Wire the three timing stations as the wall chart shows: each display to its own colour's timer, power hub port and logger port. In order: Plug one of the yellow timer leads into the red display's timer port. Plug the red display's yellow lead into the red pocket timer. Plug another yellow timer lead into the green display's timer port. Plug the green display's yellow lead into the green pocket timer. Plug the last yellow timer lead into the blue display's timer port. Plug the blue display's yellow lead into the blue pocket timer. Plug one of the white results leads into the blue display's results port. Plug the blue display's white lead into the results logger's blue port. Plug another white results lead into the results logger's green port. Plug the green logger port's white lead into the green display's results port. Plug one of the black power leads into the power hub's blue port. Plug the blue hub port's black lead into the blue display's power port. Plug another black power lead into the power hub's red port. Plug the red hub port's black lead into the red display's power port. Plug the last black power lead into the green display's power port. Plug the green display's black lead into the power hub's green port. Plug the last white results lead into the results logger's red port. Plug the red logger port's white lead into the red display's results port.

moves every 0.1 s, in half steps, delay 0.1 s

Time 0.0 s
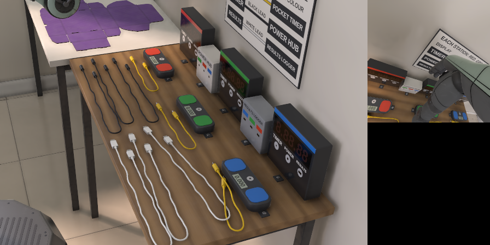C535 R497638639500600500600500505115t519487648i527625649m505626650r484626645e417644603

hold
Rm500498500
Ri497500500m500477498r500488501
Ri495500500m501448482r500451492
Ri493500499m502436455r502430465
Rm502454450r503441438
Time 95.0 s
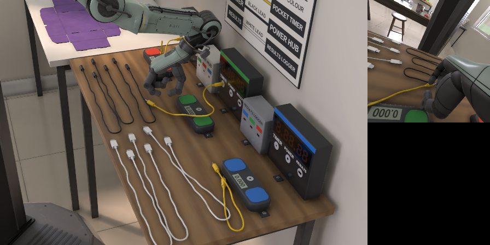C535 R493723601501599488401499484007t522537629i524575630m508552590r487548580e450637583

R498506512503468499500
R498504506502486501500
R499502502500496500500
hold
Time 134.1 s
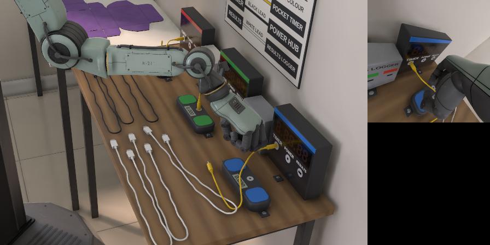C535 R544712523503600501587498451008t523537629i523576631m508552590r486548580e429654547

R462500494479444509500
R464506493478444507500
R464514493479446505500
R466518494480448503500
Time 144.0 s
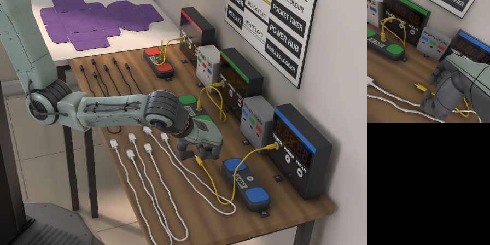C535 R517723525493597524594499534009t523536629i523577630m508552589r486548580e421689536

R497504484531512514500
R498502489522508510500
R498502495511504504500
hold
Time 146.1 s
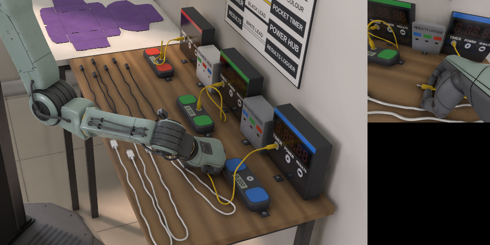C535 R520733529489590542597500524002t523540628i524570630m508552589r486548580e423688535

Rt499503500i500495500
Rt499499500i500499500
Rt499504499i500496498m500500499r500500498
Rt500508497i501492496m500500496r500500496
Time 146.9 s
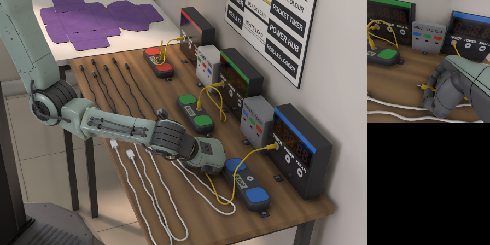C535 R520733529489590542597501524000t523542628i525566630m508552584r486548575e423688535

R499480502m500500496r500501497
R499476502t500507497i501494497m500500496r500501497
R500484500t500504498i500496498m500500496r500501497
Rm500500497r500501497
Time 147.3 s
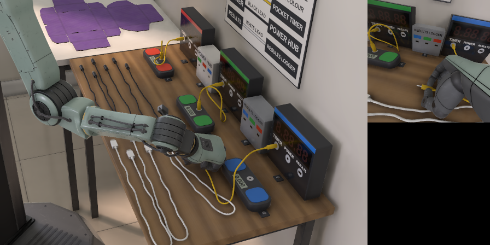C535 R520729530489590542597500524000t523542628i525566630m508552578r486549571e423688535

Rm500501498
Rm500501498r500501498
R500496500t500506498i501495498m500501499r500502499
R500480500498500499500t501510495i502491495m500500501r500501500
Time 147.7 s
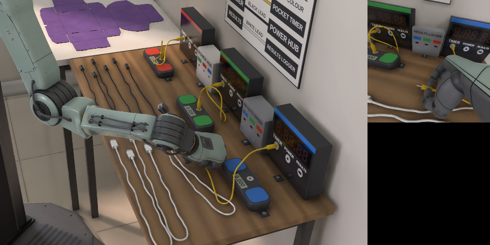C535 R520729529489590542597501524000t523541628i525566630m508553576r486550568e423688535

R503466499494496498500t501513493i502488493m500500501
R513464494481484493500t502515492i503487492
R523468489466470487500t502517491i504484490m500501499r500500499
R529474490458462482500
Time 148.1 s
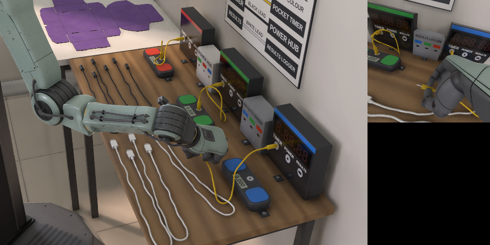C535 R522723528490594531595499533000t523542628i525566630m508553577r486551568e427687534

R530478488455458477500t501512494i503488493m500501499r500501499
R529480485457456471500
R530484483459456467500t501516492i502485491
R530486483462458464500t502519489i497484489
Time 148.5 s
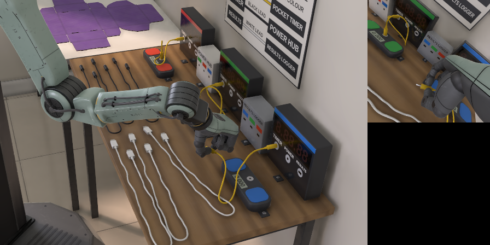C535 R529718523505600497579498562000t522542629i532564630m508555576r486552567e431685535

R529486481465458463500t504521487i499482487
R529488479468456460500t505523486i504478484
R532490478474456456500t505526484i505476482
R530492477478458456500t505527483i506475481
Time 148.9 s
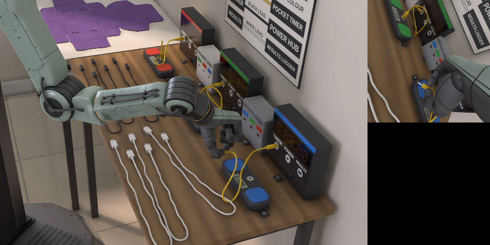C535 R538715518538590479553498585000t522542628i525566631m508555576r486552567e428686535

R530494477480460456500
R528496476484462458500i506475480
R528494476490464458500
R528494476494466459500
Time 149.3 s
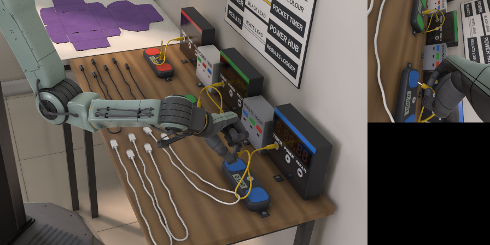C535 R546712514571569485524497597000t522543628i525566631m508555576r486552567e428686531

R526496476496466460500t504524485i505477483
R526496478497468463500t504520488i505480486m500500498r500501498
R522496482499476470500t503516491i503484489m500501497
R515498489499484480500t503512494i503488492
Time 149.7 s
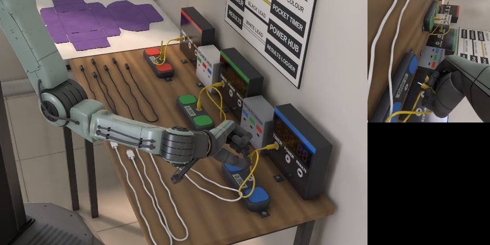C535 R553710509589545503498496600000t522543628i525566631m508555575r486553566e434681523

R506500496499492491500m501500500
Rt501514493i500486492m500499502r500500501
Ri495489493
hold
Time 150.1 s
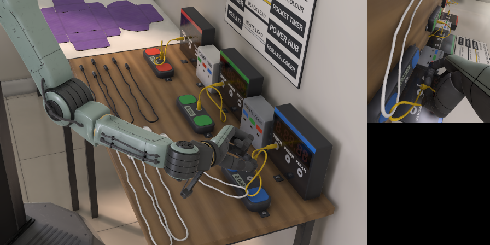C535 R554710509592539508493497600000t522542629i527565631m508555574r486553566e435679522

R500500500i502486492r500499501
hold
hold
R500504500499502497500
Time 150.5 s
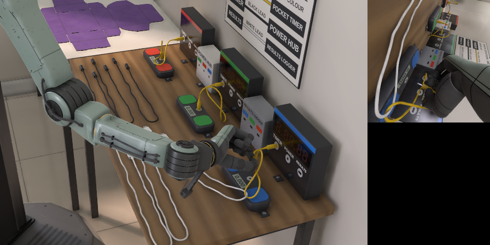C535 R554710508592539508493497600000t521543629i524566632m508554575r486552567e435679522

R500514500498510493500
R499524502498516489500
R500528504497518486500t503517492i504484490m500500501
R499528502497514490500
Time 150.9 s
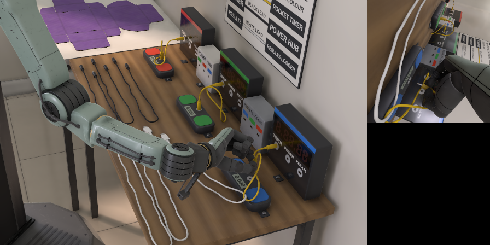C535 R554713508594534500501498600000t521543629i525566632m508554575r486552567e430683526

R499524502500508496500t503519490i504481488
R500518500i504482488
R500516500t503515492i503485490m500500499
R500512500
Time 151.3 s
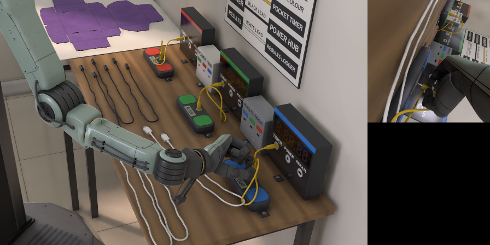C535 R554718508595530494506499600000t521543629i525566632m508554576r486552567e429684527

Rt503516491i503483489
Rt504519489i503481487m500500501
Rt504522487i503479485
Rt505525485i505476482
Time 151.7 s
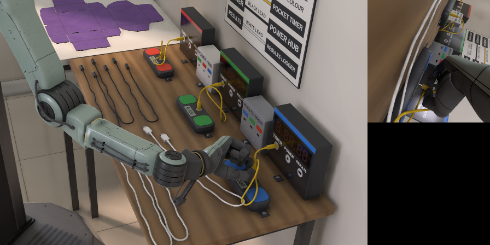C535 R554719508595530494506499600000t520543629i525566632m508554575r486552567e429684527

Rt506528482i506473479
R498508499500500504500t507529481i507472478
R496516499503500514500
R496522500506500517500i507472477
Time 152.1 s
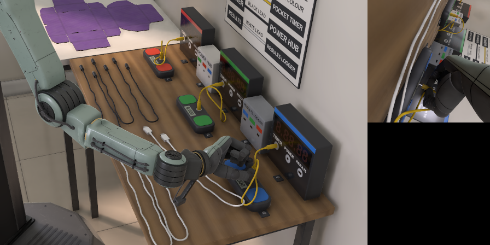C535 R554719508594533494507498600000t520544629i524566632m508554576r486552567e429684527

R497526501505500515500
R497532501503498514500
R497534503503498514500
R497534501502500511500
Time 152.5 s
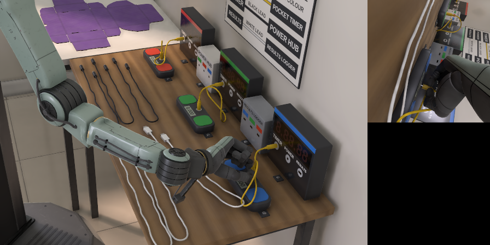C535 R554721508591541496506496600000t518544628i524567633m508554576r486552567e432682526

hold
hold
Rt510528482i507471477
R499524502500500500500t509525485i506474481m500499501r500500501
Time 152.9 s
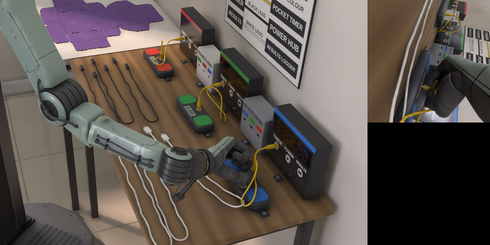C535 R554721508590544496507495600000t517545628i524567633m508554576r486552567e432682526

R499518502499500497500t507511493i503488490m500499506r500498506
R499510502497500497500t506497500i500504497m500499510r500496509
R499500502497500497500t505492501i499509498m500498510r500497509
R501488503t504491501i498510499m500499508r500499507
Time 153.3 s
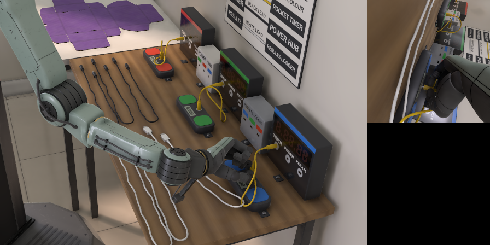C535 R553722508591542495507496600000t520543628i525569630m508553584r487548575e430684527

R502474501499500497500t502492501
R500472500499500497500t501498500i500502500m500501502
R500478500499500497500t500501500
R503486499
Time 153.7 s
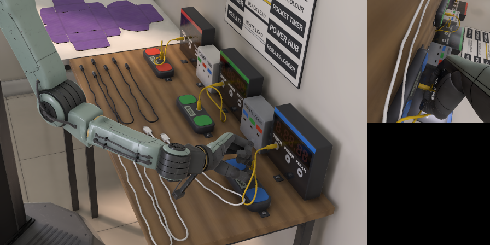C535 R554716508592540495507497600010t523535629i524577630m508552590r487548580e430684527

Rt499501500
R502498501
Ri500499500
Rt500504500i500496501
hold
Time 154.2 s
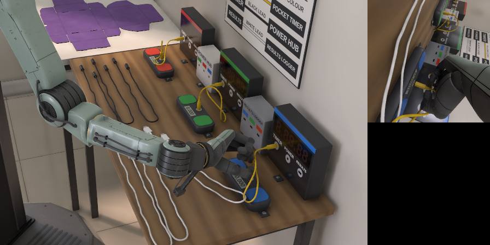C535 R554715509592539495507497600009t522537629i524576630m508553590r487548580e430684527

Ri500495500
Ri501495500
Rt500501500i501495500
Rt500502500i501495500
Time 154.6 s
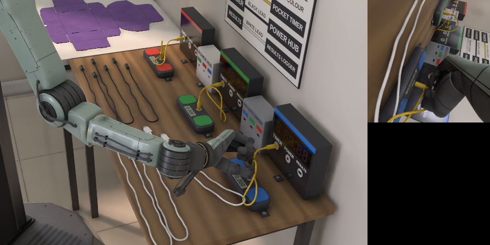C535 R554715508592539495507497600002t523541629i524570631m508553590r487548580e430684527

Rt499503500i500495500
Rt499504500i500495500
Rt500504500i501495500
R500502500t501500500i500499500
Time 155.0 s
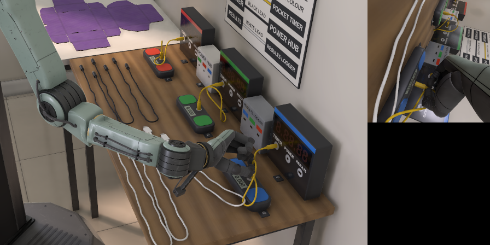C535 R554715508592539495507497600000t522543629i525565631m508553590r487548580e430684527

R500508500t501504498i501496497m500500499r500500499
R500514500503500499500t501508496i501492495m500499496r500500496
R500518500504500500500t502510495i502490494
R500524500m500500496r500500496
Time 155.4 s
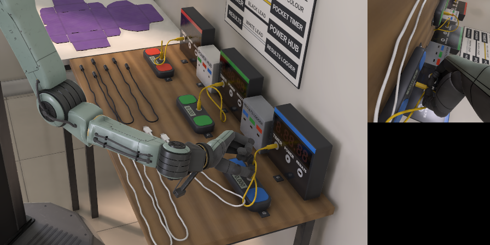C535 R554716508592539495507496600000t520544628i525564631m508552587r487548577e430683527

R500524500502500501500t503509496m500500496r500500497
R498526499m500500496r500500497
R498524499501500503500m500500496r500501497
Rm500500496r500501497
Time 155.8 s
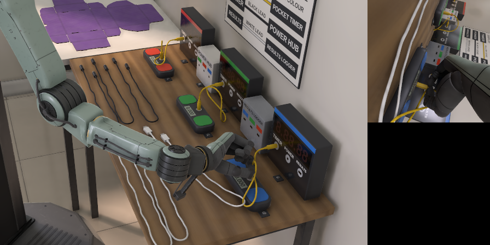C535 R554718509592538496507494600000t519546627i525564631m508552582r487548573e430683526

hold
Rm500500497r500501497
Rt504508497
R497512501497500501500t504504498i501495496m500500501r500500501
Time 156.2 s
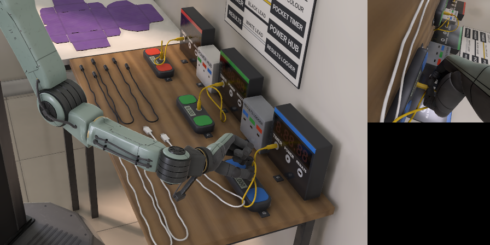C535 R554718508592538496507494600000t519546628i525564631m508552578r486550570e430683526

R494504500t503496500i499505498m500500507r500499506
R484490503497500503500t502490501i498512499m500498509r500500508
R473478509497502507500t502500501i499503500m500500506r500499507
R460480521498510516500t501499501i500503501m500500503r500499505
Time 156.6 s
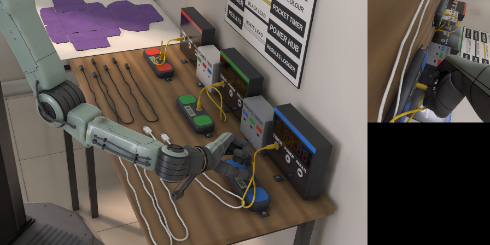C535 R552716509591540495507496600003t522540628i524572630m508551585r487549576e427685528

R448494536502518529500t501498500i500503500m500501502
R443500543506524536500t500492500i499507500m500500503
R441502544507526539500i499506500m500501503
R438504545511526540500
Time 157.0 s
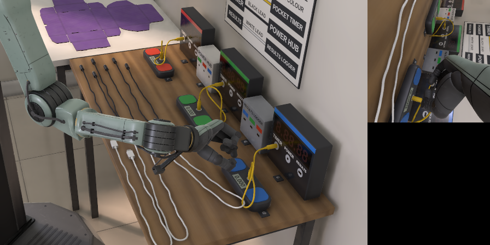C535 R539715516578560483522498597009t522536628i524577631m508551589r487548579e416691538

R433506548514526542500
R431506547516528542500
R428508550520530544500
R424508555525532548500
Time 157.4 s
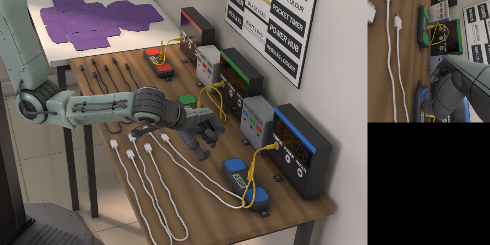C535 R523718526551583477544498590012t522534629i523579631m508552590r487548579e409693544

R419510555530534550500
R416512554533536549500
R414514553538536546500
R414514553541536543500
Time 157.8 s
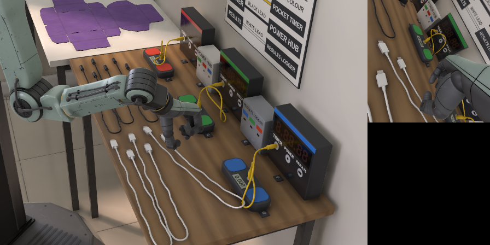C535 R503721539513599490567499574012t522534629i523579631m508552590r487548579e403695548

R420514547540532536500
R431512541536528530500
R448510530528522523500
R465506519520514514500
